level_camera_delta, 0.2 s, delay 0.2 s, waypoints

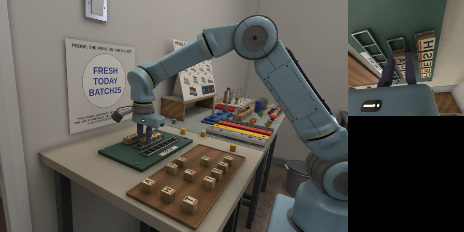R -88 254 658, 0 100 0, -84 0 55, 23. Camera 291, 2 25 97, 100 -8 0

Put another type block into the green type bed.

R500500500500498500512
